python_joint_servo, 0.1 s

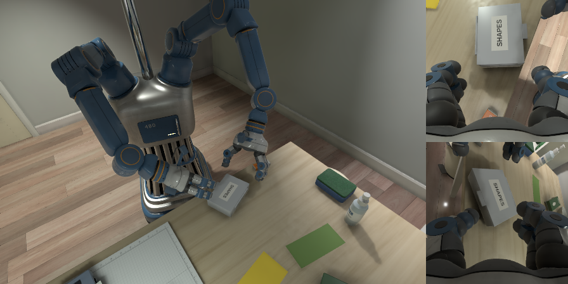R joints -6 71 1 61 51 43 -62, 650 99 69, 20 81 -55, 81 18 56, 50, tips 0 -37 116, 15 36 118, -15 36 118. L joints 14 47 -9 89 55 32 -27, 613 237 56, 48 -47 -74, -74 -67 -5, 96, tips 0 60 116, 15 -59 118, -15 -59 118. Torso joints 75. Camera 1069 47 608, -73 16 -67, 27 96 -6
right.servo_j([-0.103, 1.240, 0.021, 1.064, 0.898, 0.743, -1.079])
right.gripper.move(0.050)
right.move_thumb(0.000, -0.037, 0.116)
right.move_index(0.015, 0.036, 0.118)
right.move_middle(-0.015, 0.036, 0.118)
left.servo_j([0.238, 0.814, -0.156, 1.549, 0.960, 0.554, -0.475])
left.gripper.move(0.096)
left.move_thumb(0.000, 0.060, 0.116)
left.move_index(0.015, -0.059, 0.118)
left.move_middle(-0.015, -0.059, 0.118)
torso.move(0.075)

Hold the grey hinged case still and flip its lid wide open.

right.servo_j([-0.118, 1.255, 0.012, 1.035, 0.887, 0.744, -1.063])
left.servo_j([0.222, 0.831, -0.170, 1.533, 0.941, 0.555, -0.456])
left.gripper.move(0.097)
left.move_thumb(0.000, 0.061, 0.116)
left.move_index(0.015, -0.059, 0.117)
left.move_middle(-0.015, -0.059, 0.117)
